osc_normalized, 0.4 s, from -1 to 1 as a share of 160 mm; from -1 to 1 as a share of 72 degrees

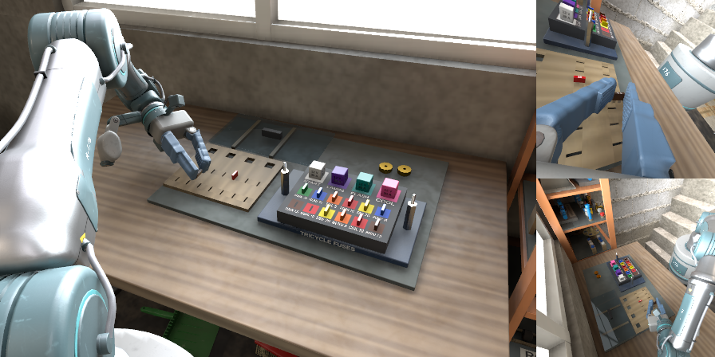R 519 205 62, -40 -84 -37, -92 37 16, 16. Base. Camera -29 -254 559, 71 37 -60, 44 -90 -4

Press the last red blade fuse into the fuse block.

[0.005, -0.001, -0.055, 0.006, 0.000, -0.003, 0.69, 0.000, 0.000, 0.000]
